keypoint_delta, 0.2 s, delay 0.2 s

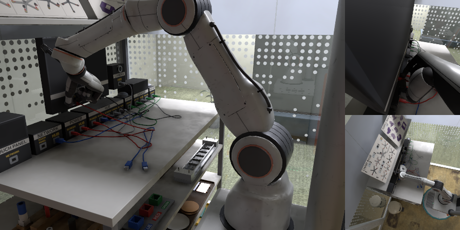R -381 289 1067, -44 87 23, 47 1 88, 0, tips 21 53 154, 26 80 158, 9 64 89, -14 61 80, -31 59 72. Base. Camera 415, 0 30 95, 100 1 0

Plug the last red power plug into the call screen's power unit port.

R521478491499503486504503501t501491500i499509499m500499506r500499502l501497503 B500500500
